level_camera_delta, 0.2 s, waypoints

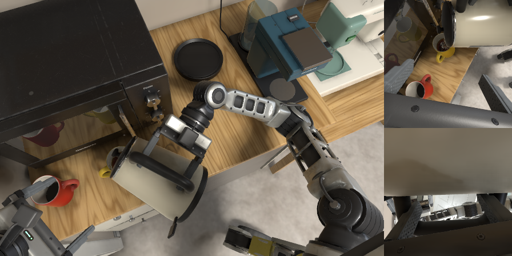R -63 554 113, -52 21 -83, 82 41 -41, 92. L -236 511 38, 22 81 54, 62 31 -72, 110. Camera 790, 1 93 37, 100 -1 0

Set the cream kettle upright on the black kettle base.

R520516490509500519518 L501499500500501500500
